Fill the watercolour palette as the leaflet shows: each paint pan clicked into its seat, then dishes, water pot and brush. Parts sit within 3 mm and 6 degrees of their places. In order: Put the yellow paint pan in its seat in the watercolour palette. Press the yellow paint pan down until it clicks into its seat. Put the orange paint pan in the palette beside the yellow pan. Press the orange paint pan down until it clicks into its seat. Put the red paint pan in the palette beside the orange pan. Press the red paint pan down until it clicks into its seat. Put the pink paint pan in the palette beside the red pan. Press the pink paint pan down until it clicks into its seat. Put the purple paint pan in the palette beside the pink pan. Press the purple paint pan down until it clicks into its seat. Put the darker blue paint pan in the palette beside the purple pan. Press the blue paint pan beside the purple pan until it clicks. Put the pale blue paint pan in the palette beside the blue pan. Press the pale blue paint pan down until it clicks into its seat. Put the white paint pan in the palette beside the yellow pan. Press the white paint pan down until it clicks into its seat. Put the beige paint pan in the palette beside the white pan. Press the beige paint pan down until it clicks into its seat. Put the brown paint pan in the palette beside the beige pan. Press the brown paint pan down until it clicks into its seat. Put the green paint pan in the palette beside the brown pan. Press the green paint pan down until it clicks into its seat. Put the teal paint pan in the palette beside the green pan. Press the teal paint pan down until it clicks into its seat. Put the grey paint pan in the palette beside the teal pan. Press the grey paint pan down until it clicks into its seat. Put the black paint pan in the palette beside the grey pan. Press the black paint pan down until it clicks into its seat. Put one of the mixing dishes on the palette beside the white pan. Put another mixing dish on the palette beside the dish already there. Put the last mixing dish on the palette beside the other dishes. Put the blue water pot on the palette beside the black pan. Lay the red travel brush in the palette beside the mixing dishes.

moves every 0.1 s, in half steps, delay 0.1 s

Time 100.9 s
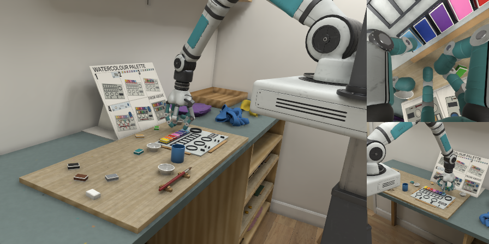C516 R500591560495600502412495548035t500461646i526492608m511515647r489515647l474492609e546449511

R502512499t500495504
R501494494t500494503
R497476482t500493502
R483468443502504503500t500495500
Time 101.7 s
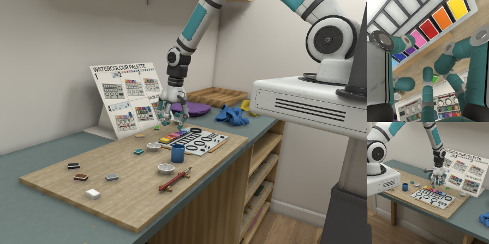C516 R491584535495600503415494553037t500458647i526492608m511515647r489515647l474492609e542439496

R458488377497508500500
R458488377497508500500
R458488377497508500500
R460488379497508500500
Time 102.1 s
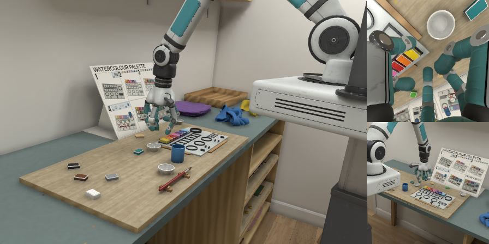C516 R481581508496600503419495558036t500459647i526492608m511515647r489515647l474492609e537436482

R460488379497508500500
R460488379497508500500
R458488377497508500500
R458488377497506500500
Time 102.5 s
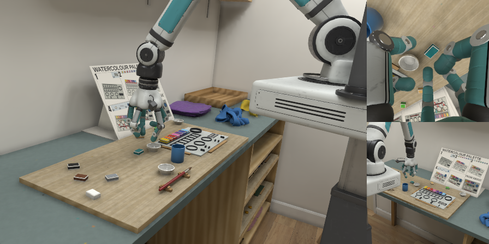C516 R472579482497600502422496563036t500459647i526492608m511515647r489515647l474492609e534435468

R457488378497506500500
R460490379496508498500
R460492379496508498500
R458494377499508498500
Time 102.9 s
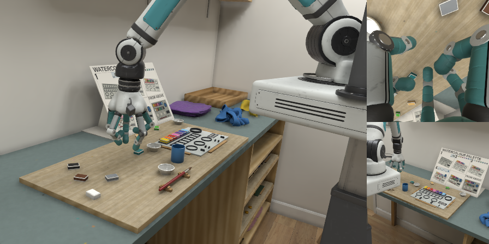C516 R462578455499600501426498567036t500459647i526492608m511515647r489515647l474492609e530437455

R457492378499508498500
R460492383497508500500
R464494392497508500500
R474494415
